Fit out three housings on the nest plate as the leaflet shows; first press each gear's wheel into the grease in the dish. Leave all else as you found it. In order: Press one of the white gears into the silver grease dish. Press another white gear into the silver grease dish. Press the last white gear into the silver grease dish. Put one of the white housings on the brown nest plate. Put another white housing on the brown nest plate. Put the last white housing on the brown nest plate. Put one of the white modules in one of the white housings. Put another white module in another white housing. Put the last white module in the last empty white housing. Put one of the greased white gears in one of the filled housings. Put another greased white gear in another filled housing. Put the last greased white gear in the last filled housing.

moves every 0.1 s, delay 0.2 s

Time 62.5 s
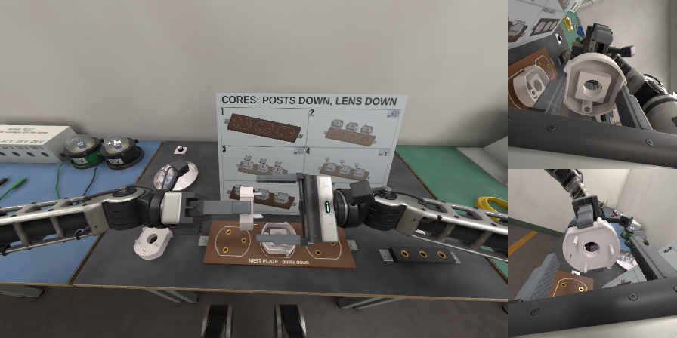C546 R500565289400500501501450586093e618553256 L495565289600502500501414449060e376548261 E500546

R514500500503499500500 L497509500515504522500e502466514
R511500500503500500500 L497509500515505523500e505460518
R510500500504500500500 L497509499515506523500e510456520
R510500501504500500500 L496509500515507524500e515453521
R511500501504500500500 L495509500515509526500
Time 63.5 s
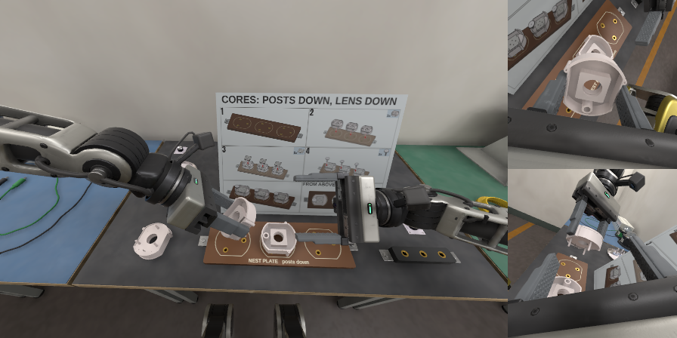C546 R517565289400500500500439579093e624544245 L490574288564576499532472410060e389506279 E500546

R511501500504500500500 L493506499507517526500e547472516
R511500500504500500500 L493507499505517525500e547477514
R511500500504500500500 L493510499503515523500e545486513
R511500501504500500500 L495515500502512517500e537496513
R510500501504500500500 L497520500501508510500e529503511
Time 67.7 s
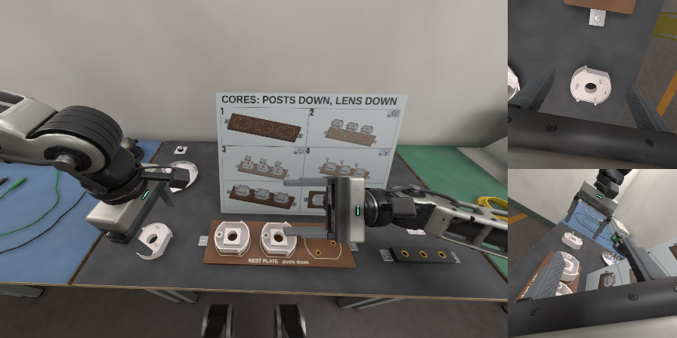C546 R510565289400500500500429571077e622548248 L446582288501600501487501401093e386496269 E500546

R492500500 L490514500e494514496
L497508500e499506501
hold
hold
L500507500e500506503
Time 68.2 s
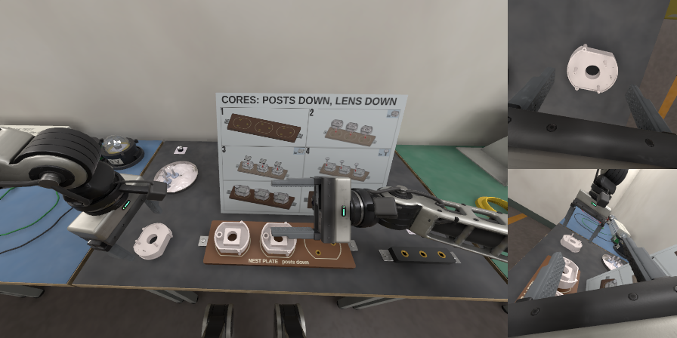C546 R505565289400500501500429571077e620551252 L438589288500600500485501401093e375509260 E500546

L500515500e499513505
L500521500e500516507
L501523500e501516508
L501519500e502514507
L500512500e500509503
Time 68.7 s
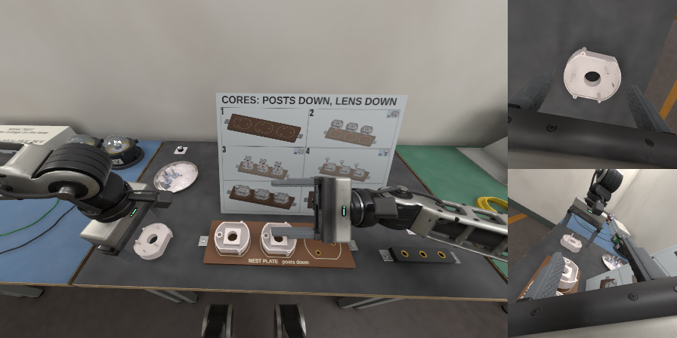C546 R505565289400500501500429571077e620551252 L438596288500600500485500401093e375514262 E500546

L500505500500499500500e501505502
hold
L500500500
hold
L500500500500500500460
L500500500500500500460
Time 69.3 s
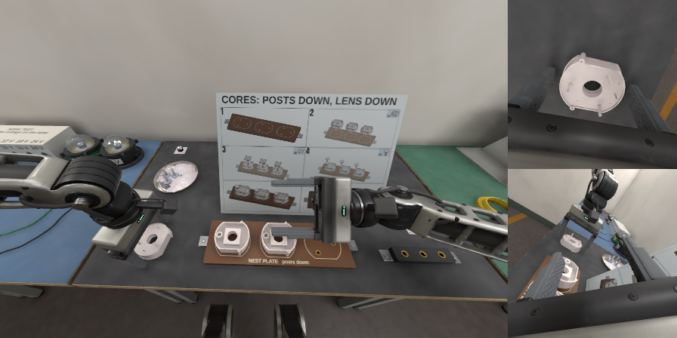C546 R505565289400500501500429571077e620551252 L438600288500600500486500401093e375518264 E500546

L500500500500500500460
L500500500500500500490
L500499500500500500490
L500496500500500500490
L500490500e496502494
L501479500e495504491
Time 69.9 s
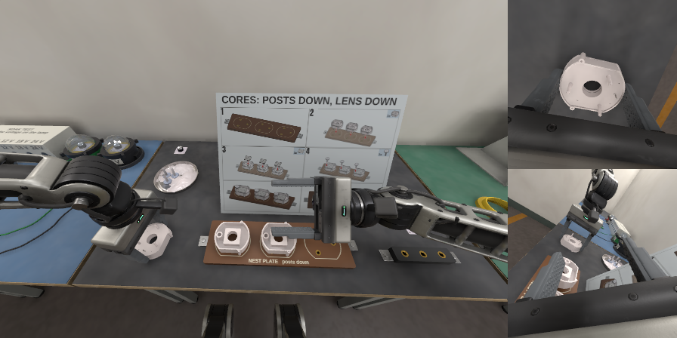C546 R505565289400500501500429571077e620551252 L438600288500600500486500401075e375518264 E500546

L503469500500499498500e495503488
L509466500499496493500e493500485
L517470500498493487500
L527479501497489481500
L534487501497486475500
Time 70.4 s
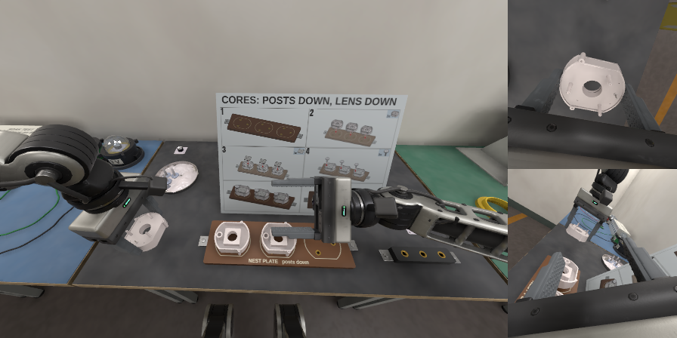C546 R505565289400500501500429571077e620551252 L441586288508600500490501401075e373519259 E500546

L537491501495485473500
L537490501493485472500
L537489501492486472500
L537489501491486472500
L537489501489488472500
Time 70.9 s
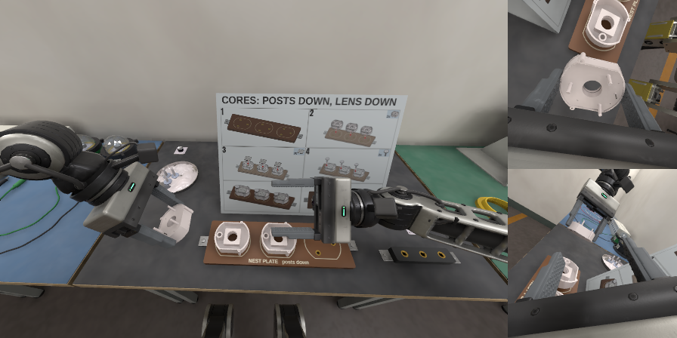C546 R505566289400500501500429571077e620551251 L460579288552585498515489402075e370523252 E500546

L536488500488489472500
L535487500487490472500
L534487501486492472500
L532488502486494473500
L530489501486495475500
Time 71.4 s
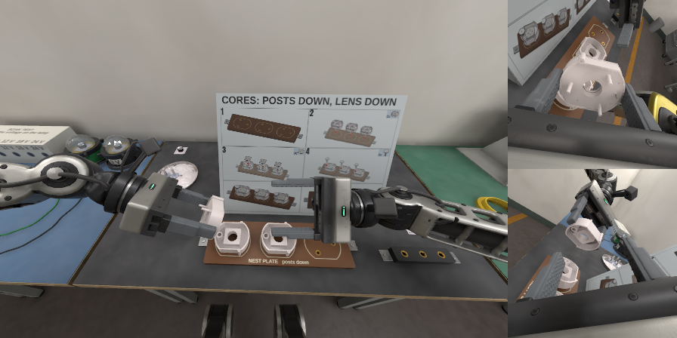C546 R505565289400500501500429571077e620551252 L480572289588547498521457412075e370528254 E500546

L530489501487495477500
L530490501488497479500
L525493500491498485500
L517496500495499492500
R500500500 L509498500
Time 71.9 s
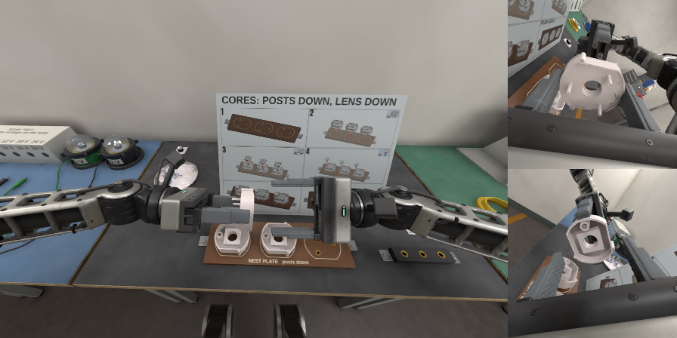C546 R505566289400500501500429571077e620551252 L496566289600505499502431427075e376545262 E500546

L503500500500500499500
hold
hold
R496500500
R490501500
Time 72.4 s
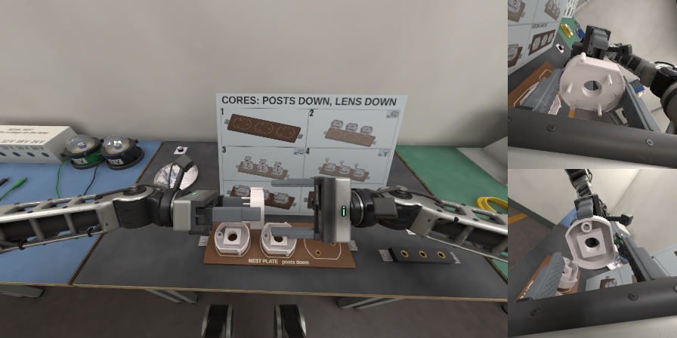C546 R505566289400500501500429571077e620551252 L500565289600500499500430429075e379551264 E500546

R485501500501500500500
R483501500
R486500500
R492500500
R496500500
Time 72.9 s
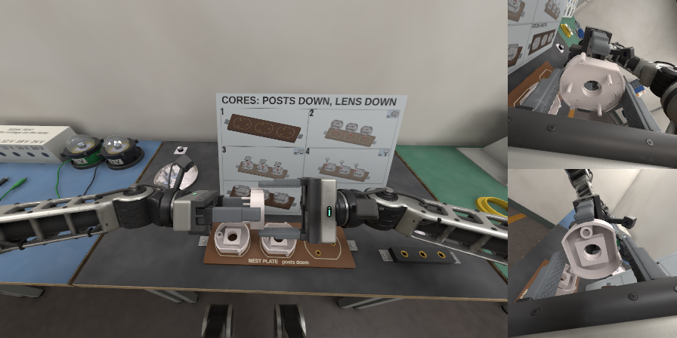C546 R498566290400500500500429570077e617555256 L500565289600500499500430429075e379551264 E500546

R499500500
hold
hold
R500500500500500500460
R500500500500500500460
R500500500500500500460
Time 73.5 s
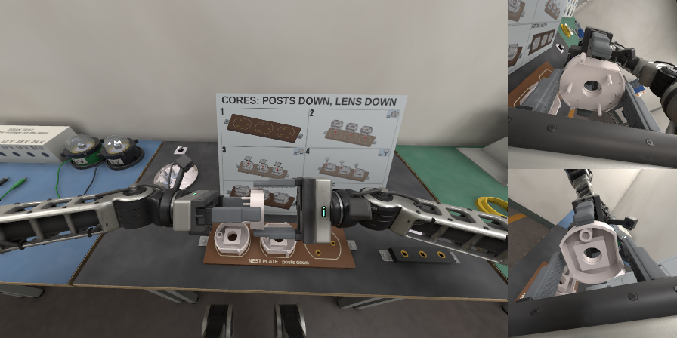C546 R497566290400500501500429570077e616556258 L500565289600500499500430429075e379551264 E500546

R500500500500500500490
R500500500500500500490
R500500500500500500490
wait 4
L500500500500500500518
hold
hold
hold
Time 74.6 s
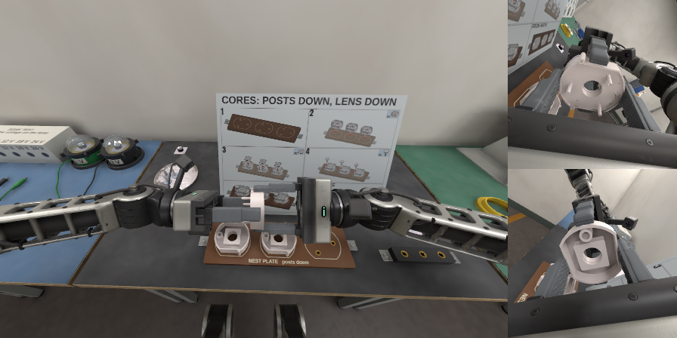C546 R497566290400500501500429570060e616556258 L500565289600500499500430429089e379551264 E500546

R502500500 L496500500e497495499
R504500500 L488500500
R507501500499500498500 L478500502502500502500
R511502499497501494500 L467501505506501505500
R513504499494501488500 L462503511511502509500
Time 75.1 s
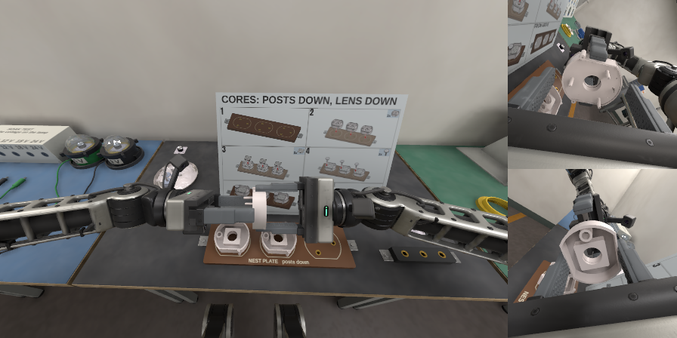C546 R498566290400501501500429570060e616555257 L496565289600501499500430429093e377549263 E500546

R513507498491501484500 L462504518518503515500
R513508498490501481500e507461505 L463505522522505519500
R514508499490502480500 L464505524524506521500
R515508499490503480500 L464506525524508521500
R515508499490504480500 L465506526524509521500
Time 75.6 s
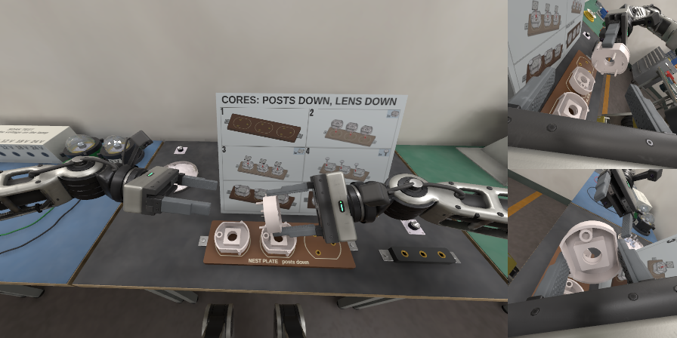C546 R505569289404528501484442580060e621541257 L475567298596527498510456411093e371536253 E500546

R515507499491505480500 L467506528523511521500
R515507499491506480500 L471507532522512522500
R516507500491507480500 L476509536521513522500
R516507499492507480500 L479510538521515521500
R517507499493508480500 L481510539520517521500e513492530
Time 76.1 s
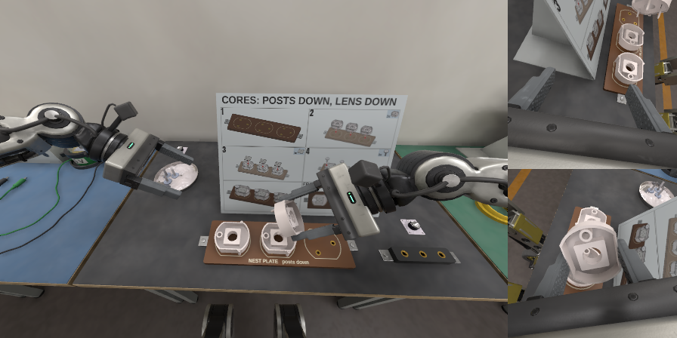C546 R514573288421561501474465590060e622527258 L457571314577563500499502400093e371531255 E500546

R517506499493509480500 L481509540518518521500e515491531
R517505499494509480500 L481509541517519521500e518493530
R517505499494509481500e489483515 L480510540516520521500e520493527
R517505498495509481500e487481516 L480509540515521521500
R517505498496509480500e486481518 L481508541514522521500
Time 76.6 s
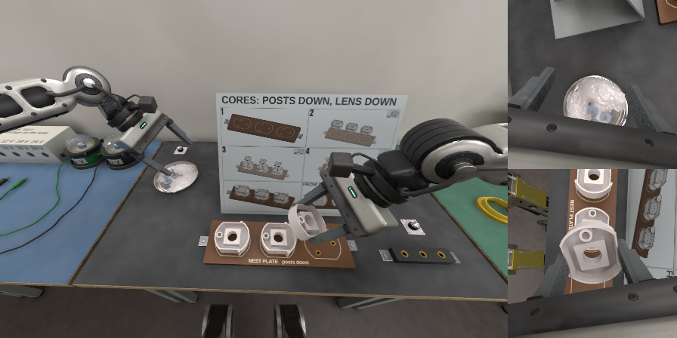C546 R523576287450586501480487597060e619519263 L446576336548588506459528413093e379528271 E500546

R517505498497510480500e484483519 L481508541512523521500
R518504499497511481500e483482517 L480508541510524520500
R517505499498510482500e482484517 L480508540509525520500
R514507499499508484500 L481508540507525520500
R510512499499506488500 L484511535505522518500
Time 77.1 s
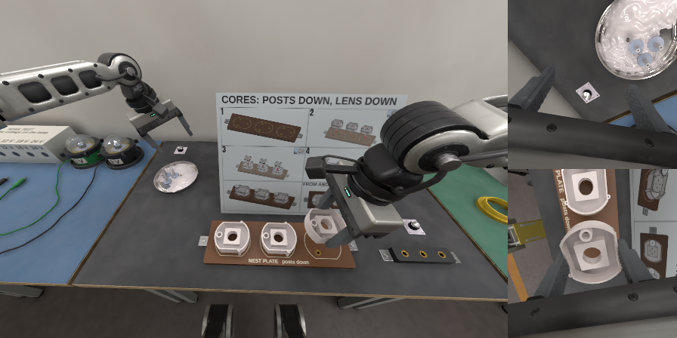C546 R533579286485599501497498600060e611509272 L435580359515598514418520447093e391524286 E500546

R506517499499503494500 L489517527504517513500
R502518499500501498500 L493520517503511508500
R500514500500500499500 L497518507501505504500
R500508500 L500512502
R500503500 L501506500
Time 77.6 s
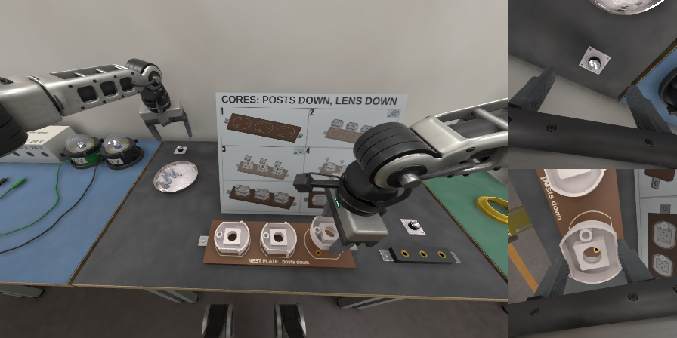C546 R537587286500600500504500600060e605508279 L428587374496598519403500477093e404526296 E500546

hold
hold
hold
R500504500 L500506499500500500460
R501508500 L500513497500500500460
R501511501 L500519499500500500460
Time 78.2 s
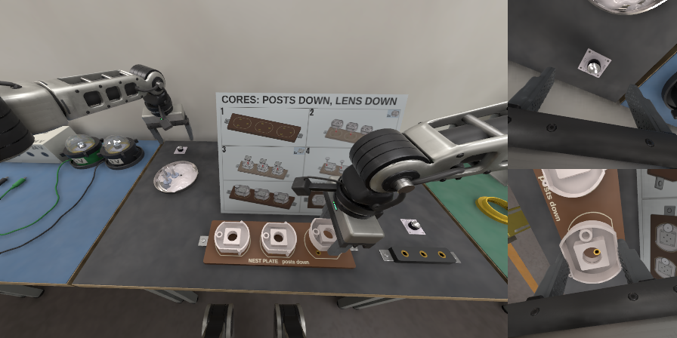C546 R537588286500600500504500600060e604509280 L428589374495598519403500477093e405527296 E500546

R501513501 L500521501500500499482
R501512500 L500517502
R500509500 L500511502
R500507500 L500505501
R500505500
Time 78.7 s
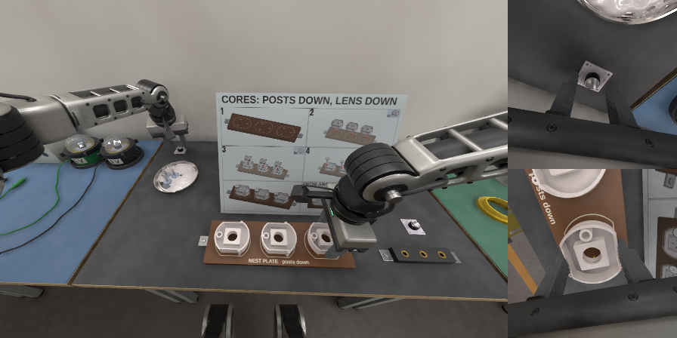C546 R537594286500600500504500600060e604512282 L427598374496598519403500477036e406532296 E500546

hold
hold
R500502500500500500517 L500500500500500501464
hold
hold
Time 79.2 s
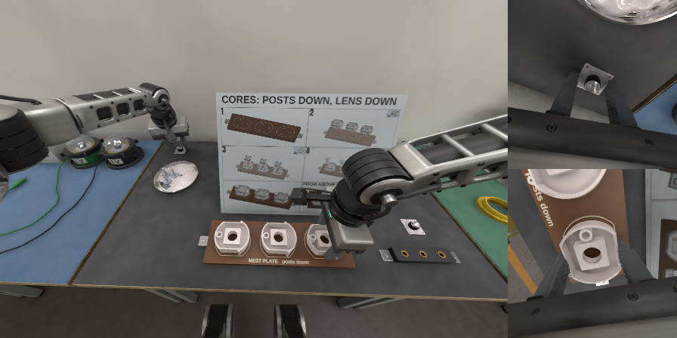C546 R537596286500600500503500600060e604514282 L427600374496598519403500477034e406533297 E500546

hold
R500499500 L500499500
R500494500e502494498 L500495500
R500487500e502490496 L500489500
R499475500500500501500e507485490 L500477499500500499500
R498466500500498504500e510484483 L503467495500499497500
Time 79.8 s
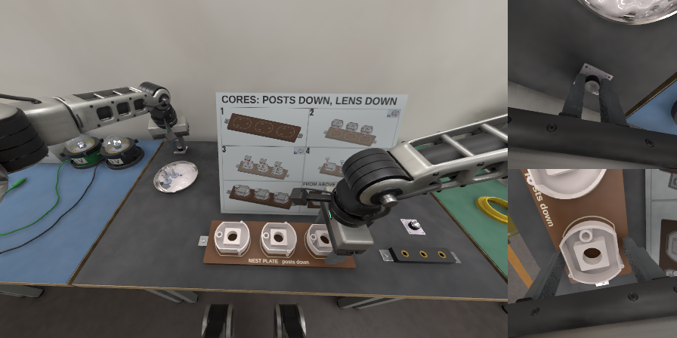C546 R537595286500600500503500600077e604513282 L428599374495598519403500478020e406532296 E500546

R493467500501495509500e516492479 L510465483499496492500
R487475501502492515500 L518469471497493486500
R483485501503489520500 L525477459496490479500
R481491501504487524500 L531484449495488474500
R480492501505487525500 L533486444493488472500
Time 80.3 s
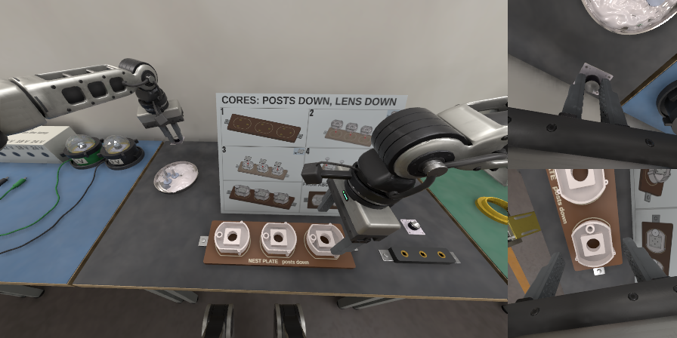C546 R534580287486599501497498600077e611509273 L432583367506598518405511472020e398525292 E500546

R480492502506487525500 L534486444491488472500e467507463
R480491502508488525500 L534486444490489471500e471507462
R481491502509489525500 L534486444489490471500e475507462
R481490501510490526500 L535486445489490471500
R482490501511491526500 L536486447488491471500
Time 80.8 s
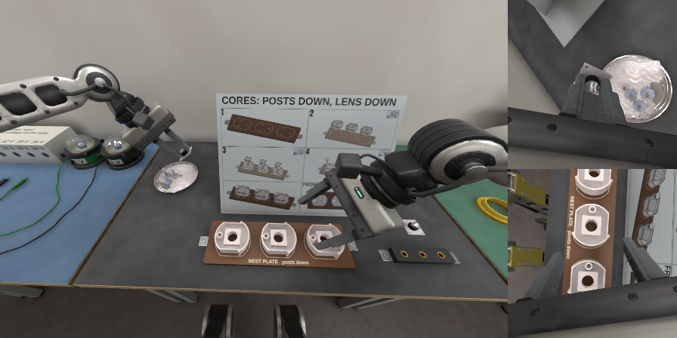C546 R523575287443582503477480595077e621521259 L449575337550586513429549448020e379528272 E500546

R483490501511492524500 L538489451487493472500
R484489502511493523500 L541491457488495473500
R485490502512495523500 L541493460488496474500
R486490501512496522500 L540494462488497475500
R486491501511497520500 L540495465488497476500
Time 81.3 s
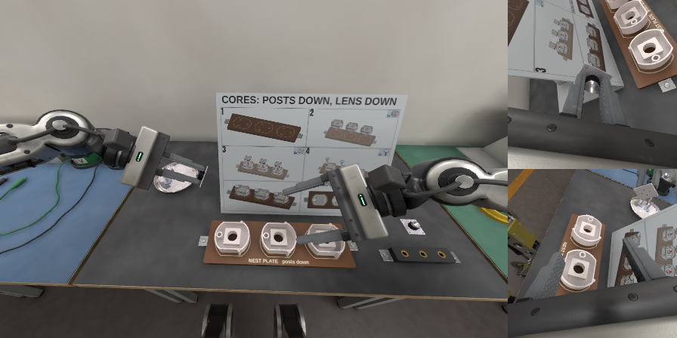C546 R513569288411546504478451585077e624529252 L470568310585552507469562428020e371533256 E500546

R483492502510499518500 L541496467489498477500
R482494502508499514500 L537497473491499481500
R484496500505499508500 L526498484494499488500
R489499500502500504500 L515499493497499495500
L506500497
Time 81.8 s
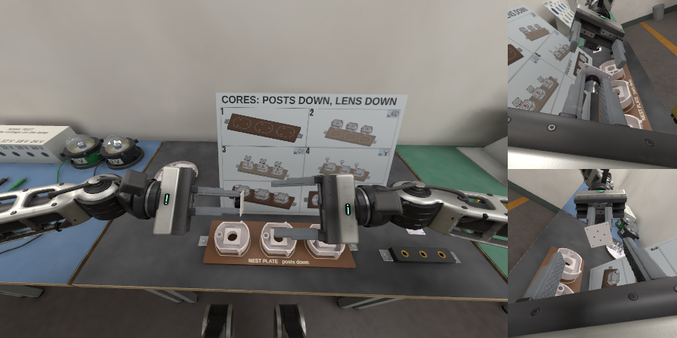C546 R505565289401512505496431573077e622542254 L492565291599513504497552415020e374546257 E500546

hold
hold
L500500500
R497500500500500500475
R492501500
R489502500
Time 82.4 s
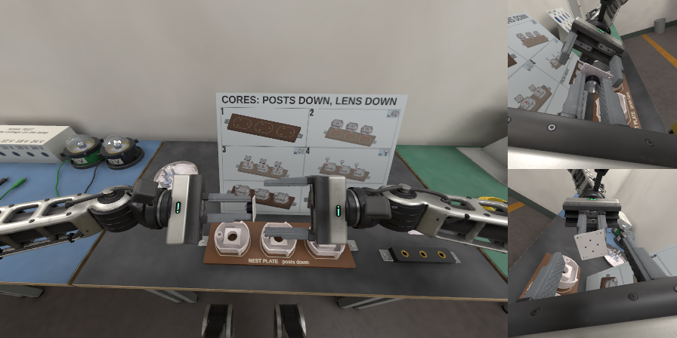C546 R502565289401508506498430571077e620545256 L496565289600508505500550413020e375549258 E500546

R490502500
R492501501
hold
hold
hold
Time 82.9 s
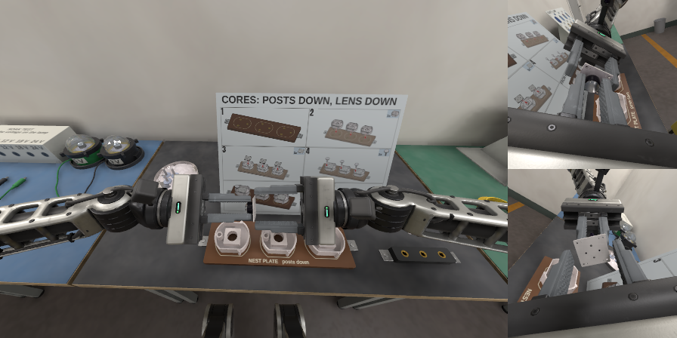C546 R497566289401508506498430571052e618548260 L496565289600509505500550413020e375549258 E500546

R500500499500499500460
R500500499500499500460
R500500500500500500460
R500500500500500500490 L500500500500500499500
R500500500500500500490
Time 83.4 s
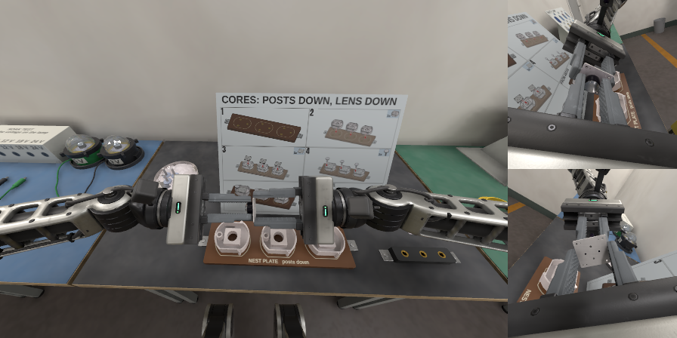C546 R497566289400508505498430571039e618548261 L496565289600509505500550413020e375549258 E500546

R500500500500500500490
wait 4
L500500500500500500533
hold
hold
hold
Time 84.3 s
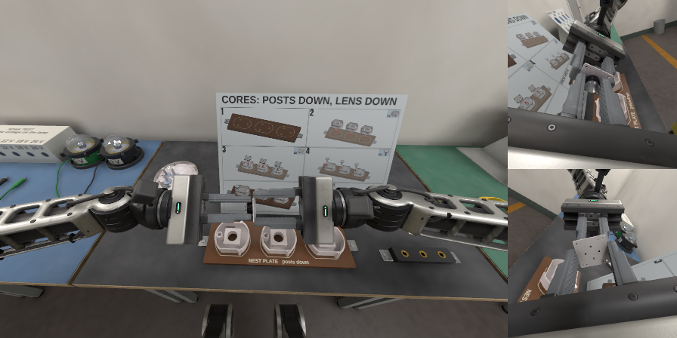C546 R497566289400509505498430571039e618548261 L496565289600508505500550413028e375550258 E500546

R501500500 L497500500
R504500500500500499500 L490499500
R508501499498500496500 L485498499e492490487
R514504498494501490500 L483499499498500500500e492488486
R517506499492501485500 L487499500497501499500
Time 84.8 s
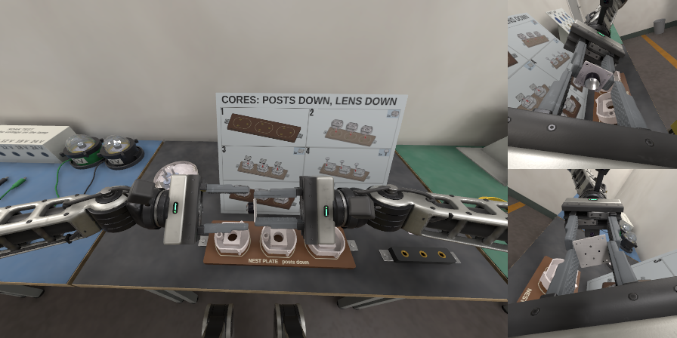C546 R498566289401509505497430571039e618547260 L494565289600508505500550413053e374549256 E500546

R516507499491502483500e504463500 L494500500497501499500
R514508499491503482500e502467501 L500501500497500499500
R514507499490503482500e500468501 L502500500497500499500
R516508499490504480500e497470502 L502500500497501499500
R518509499489505478500e498475501 L502501500497501499500
